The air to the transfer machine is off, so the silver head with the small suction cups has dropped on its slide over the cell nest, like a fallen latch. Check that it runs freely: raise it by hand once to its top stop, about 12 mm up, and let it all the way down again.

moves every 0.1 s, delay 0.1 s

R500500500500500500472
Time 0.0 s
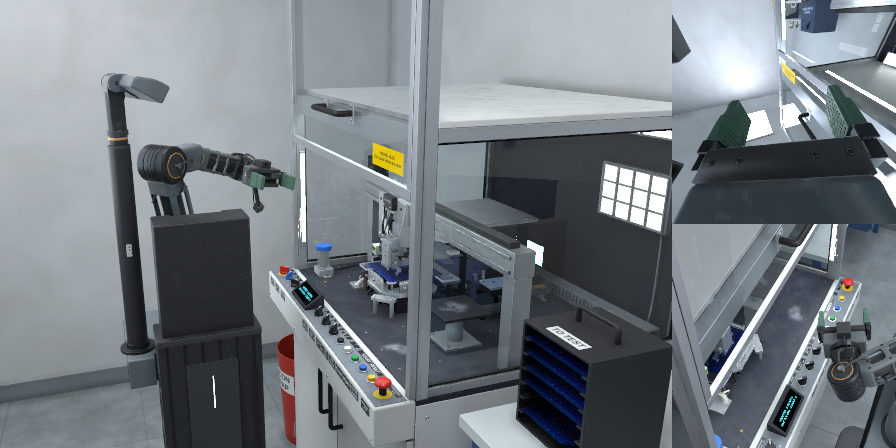C516 R458594689563507423575516564094e389573654

R498503499502501499500
R496508498506503498500
R493516497512505497500
R490524496517507495500
R488531496522510493500
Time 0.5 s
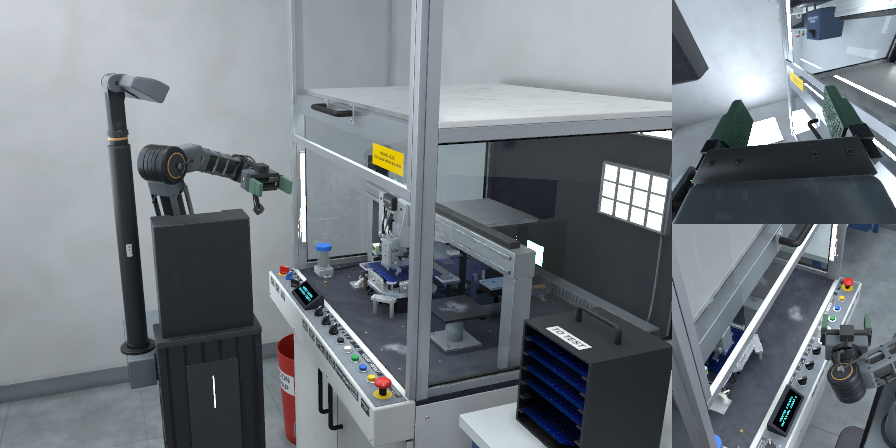C516 R456599688560515421579505561084e389573654

R488538496527512492500
R492542497529513492500
R496543498529513492500
R504542502530513492500
R513539505530513491500
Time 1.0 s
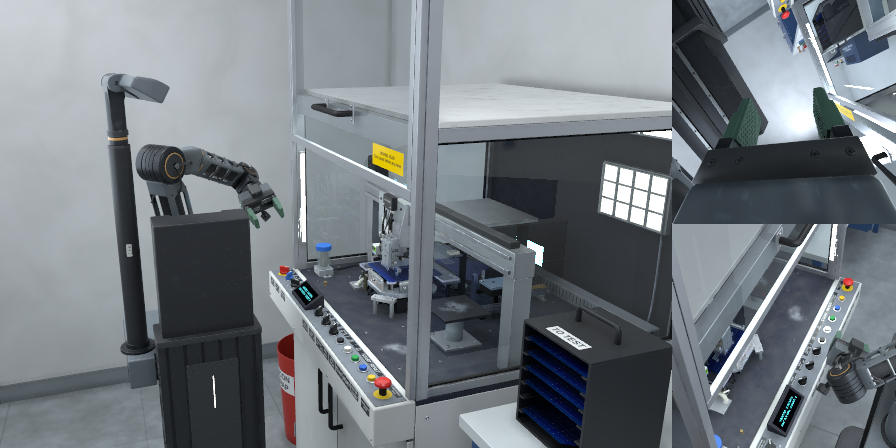C516 R452621686546546425588467534066e388573654

R522533509530513491500
R529527512529513491500
R534521513529513491500
R536516515529512491500
R537512516530512490500
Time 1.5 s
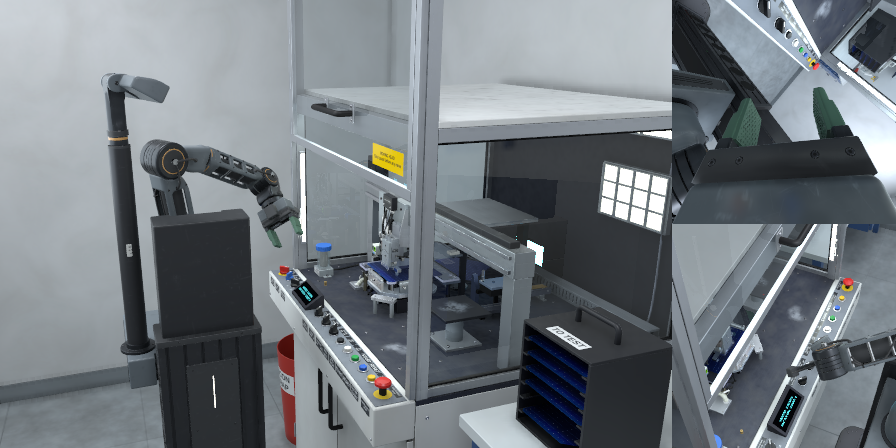C516 R466637692540576448583446485066e388572662

R538509516529512490500
R539507516529512490500
R540506516529512490500
R540505516529512490500
R540504517529512490500
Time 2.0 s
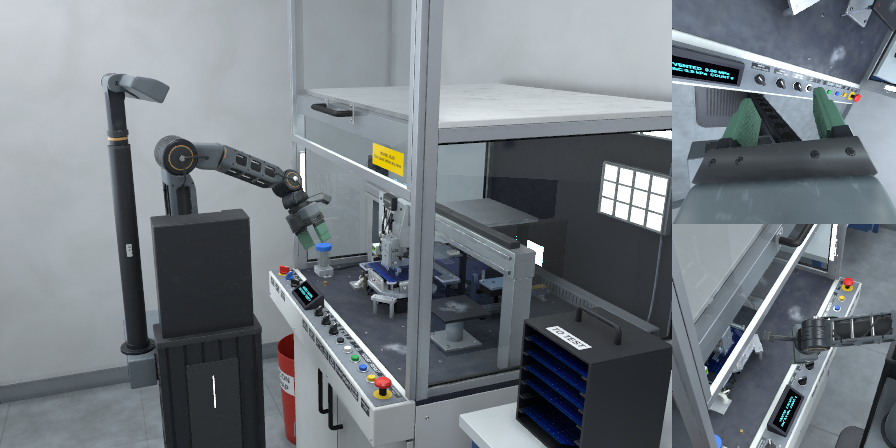C516 R487642701546587484564455437066e394570670

R540503517529512490500
R540504516529512490500
R536503514526510491500
R529503511521508492500
R521502508515506494500
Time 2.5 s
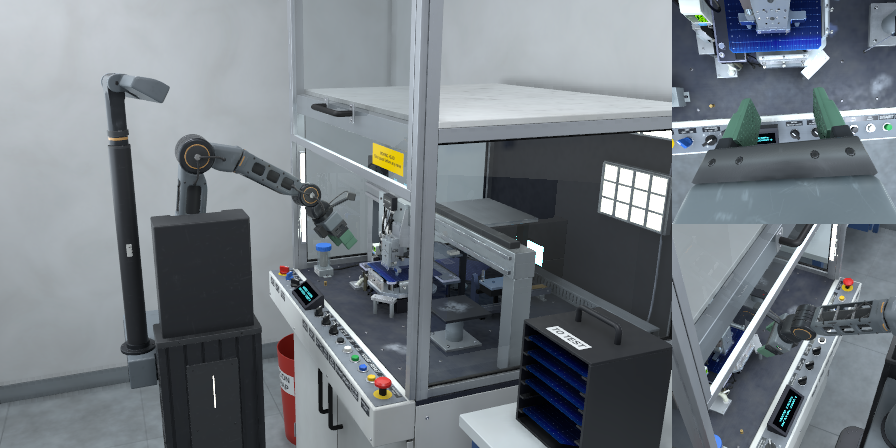C516 R508645710560579516540488409066e405570675

R514501506510504496500
R508500504506502497500
R504500502503501498500
R502500501502501499500
hold
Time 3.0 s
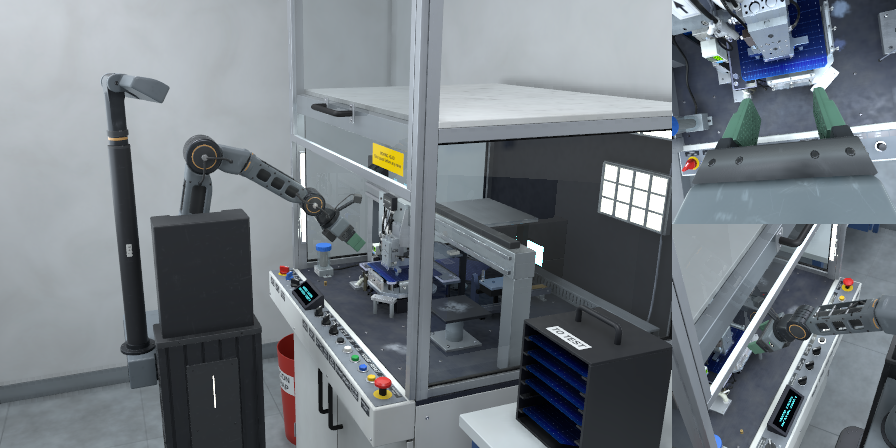C516 R514646712565572523534500406066e410571677

hold
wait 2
R507502504
R514505508
R521508511499499500500
R525507512
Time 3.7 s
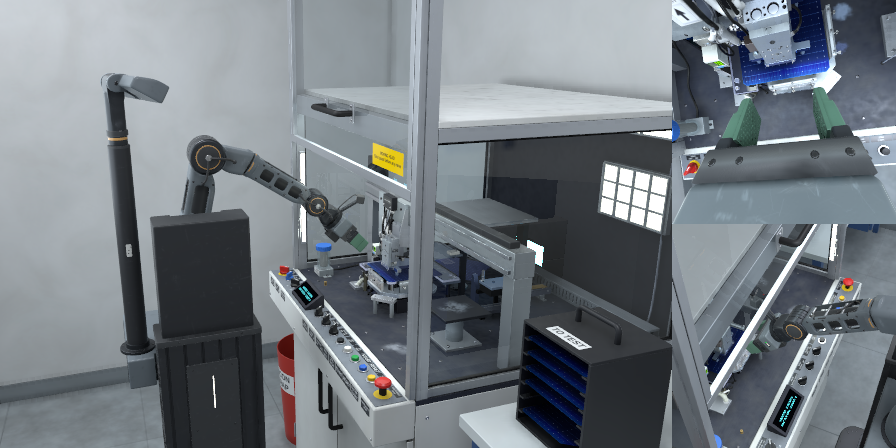C516 R517647714565572524534500406066e413572678

R527507513500499500500
R527508512
R522506509
R515504507
R510502504
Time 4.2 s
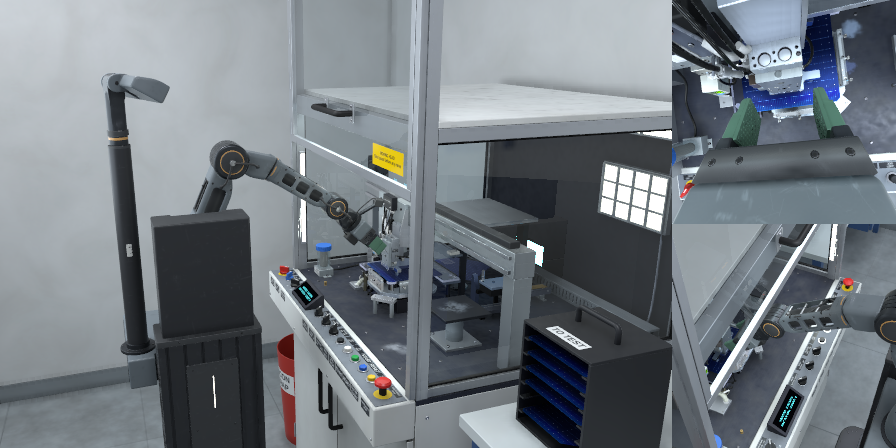C516 R531651721565572524535500406066e427576683

R506502502
R503501501
hold
hold
R500500500500500500478
hold
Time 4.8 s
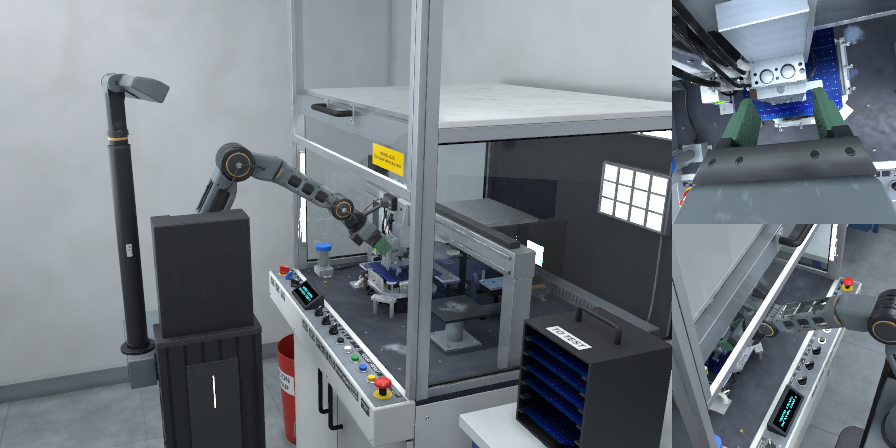C516 R534652722565572524535500406066e430577684

hold
hold
hold
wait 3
R500498501
R500496501
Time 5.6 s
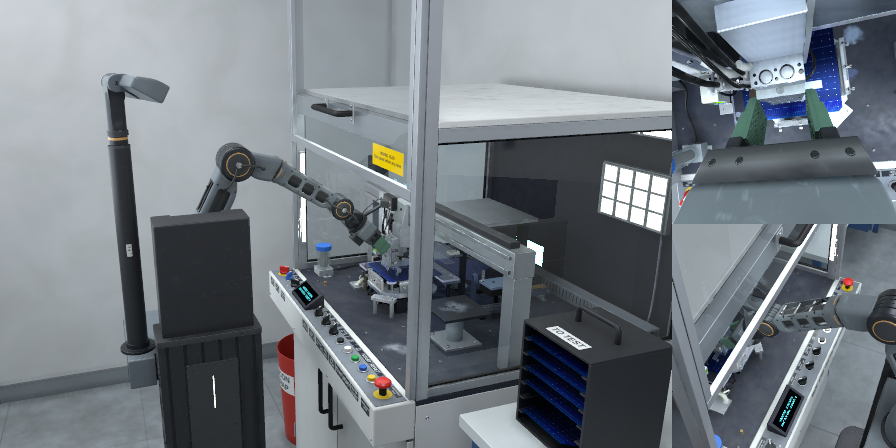C516 R534652722565572524535500406050e430577684

R500493501
R500491501
R500491501
R500492501
R500493501
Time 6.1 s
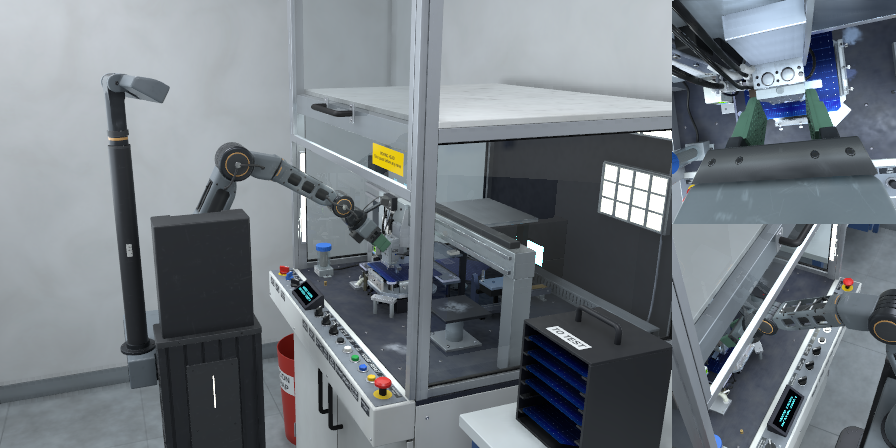C516 R534650722564573524535500406050e429577684

R500494501
hold
hold
R500498501
R500501501
R500504501
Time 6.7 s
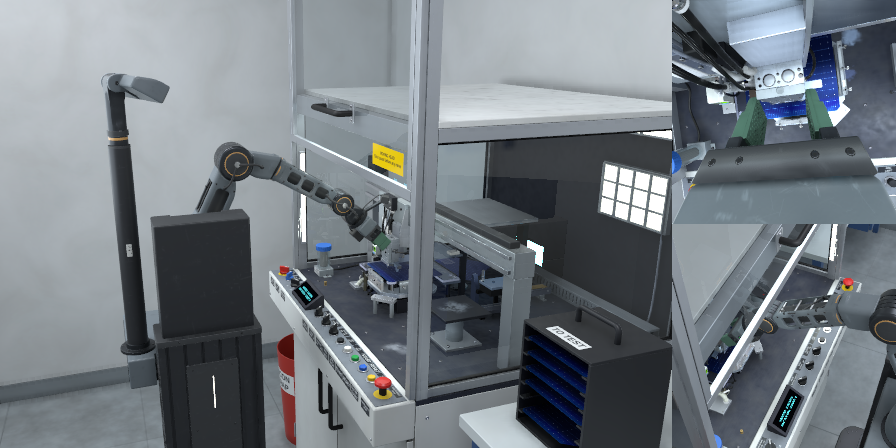C516 R534649722565573524535500406050e429577684

R500505501
R500505501
R500504501
R500503501
R500502501
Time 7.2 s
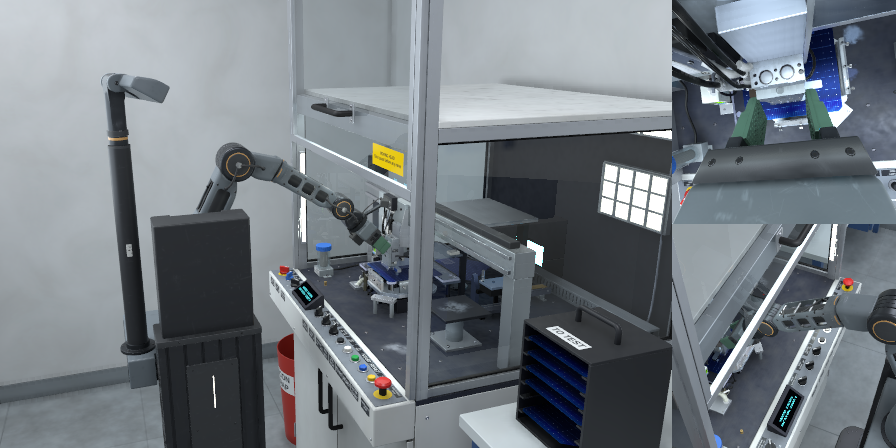C516 R534652722565572524535500406050e430577684

hold
hold
R500500500
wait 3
R500500501500500500516
hold
hold
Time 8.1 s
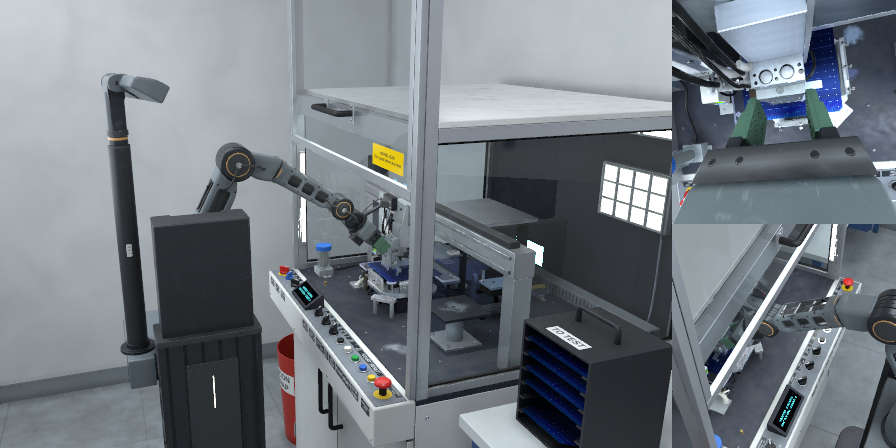C516 R534652722565572524535500406050e430577684

hold
hold
R500500500
hold
hold
R497499499500500500528
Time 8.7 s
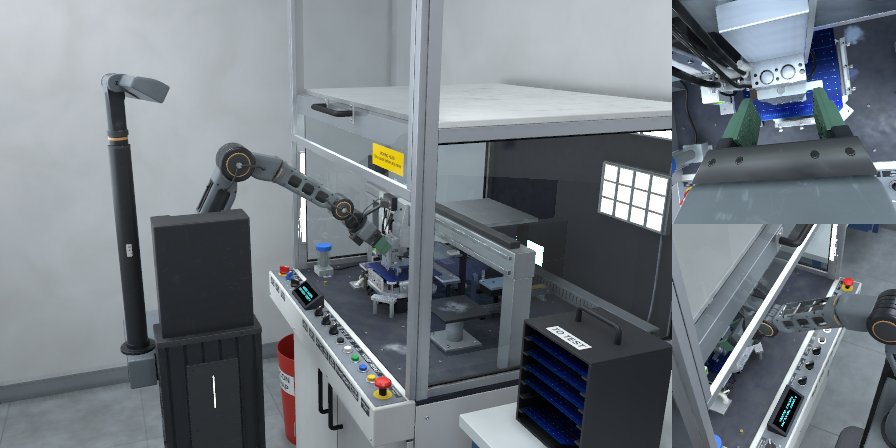C516 R534652722565572524535500406066e430577684

R491498497
R481495493
R467490488
R457487484
R454485483
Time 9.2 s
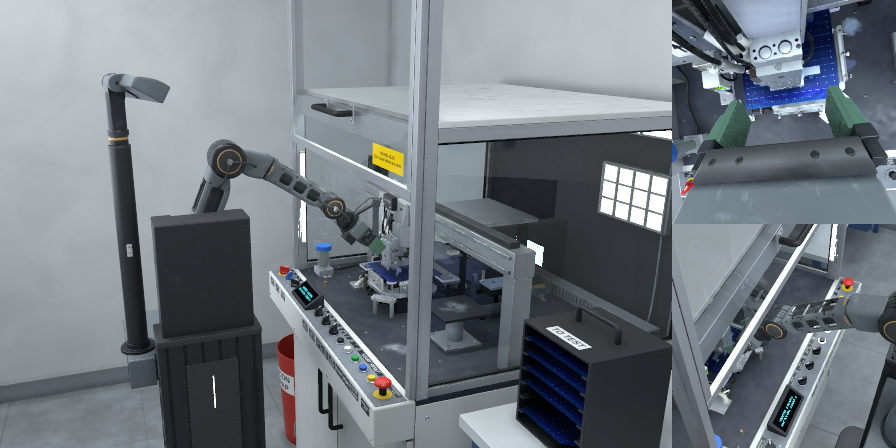C516 R525650719565572524535500406094e422574681

R458486485
R465488487
R474491490
R483494494
R491496497
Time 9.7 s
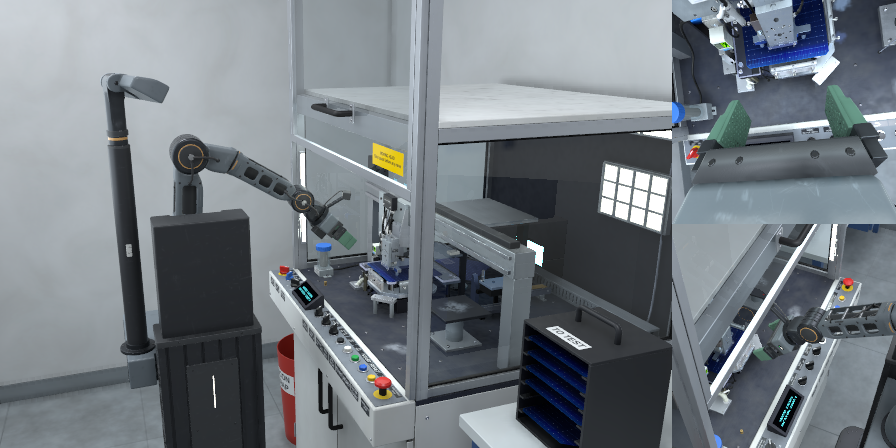C516 R505643711565572524535500406094e400570673

R496499499
hold
R500500500
hold
hold
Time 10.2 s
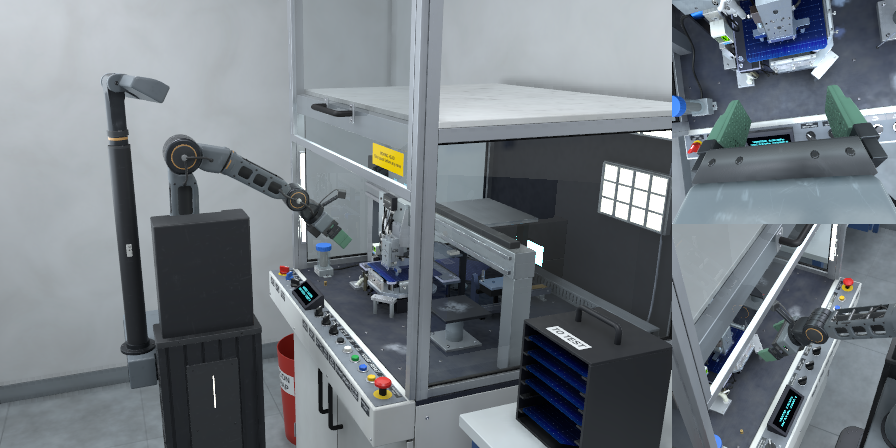C516 R502642710565572524535500406094e397570672

hold
hold
hold
hold
hold
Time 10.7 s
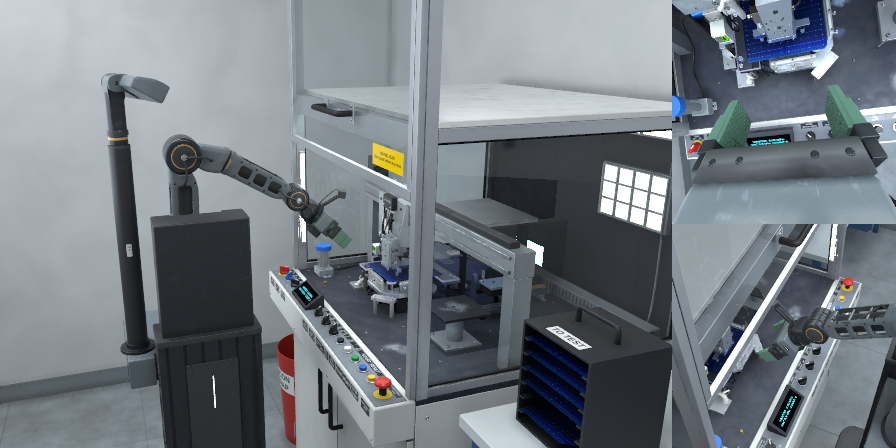C516 R502642710565572524535500406094e397570672

done
